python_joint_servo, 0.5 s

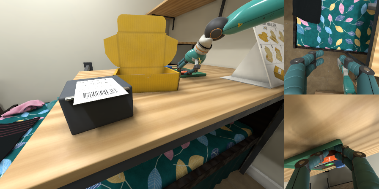R joints 66 97 -60 102 -118 42 164, 583 -491 864, 60 -13 -79, 46 86 21, 14, tips 0 -17 145, 12 14 147, -12 15 146. L joints 118 101 -85 124 -80 81 -40, 436 321 984, 18 0 -98, 1 -100 0, 39, tips 0 29 145, 12 -28 146, -12 -28 146. Torso joints 415. Base. Head -26 24. Camera 183 -40 979, 82 -40 -41, -44 -90 0
right.servo_j([1.152, 1.697, -1.041, 1.779, -2.052, 0.741, 2.862])
right.gripper.move(0.014)
right.move_thumb(0.000, -0.017, 0.145)
right.move_index(0.012, 0.014, 0.147)
right.move_middle(-0.012, 0.015, 0.146)
left.servo_j([2.065, 1.756, -1.477, 2.172, -1.393, 1.406, -0.696])
left.gripper.move(0.039)
left.move_thumb(0.000, 0.029, 0.145)
left.move_index(0.012, -0.028, 0.146)
left.move_middle(-0.012, -0.028, 0.146)
torso.move(0.415)
base.move(0.000, 0.000, 0.000)
head.move(-0.453, 0.420)

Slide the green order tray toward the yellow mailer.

right.servo_j([1.094, 1.793, -1.048, 1.907, -2.041, 0.713, 2.886])
right.gripper.move(0.002)
right.move_thumb(0.000, -0.010, 0.143)
right.move_index(0.012, 0.009, 0.145)
right.move_middle(-0.012, 0.009, 0.144)
left.servo_j([2.068, 1.755, -1.475, 2.172, -1.392, 1.409, -0.694])
left.gripper.move(0.040)
head.move(-0.454, 0.422)
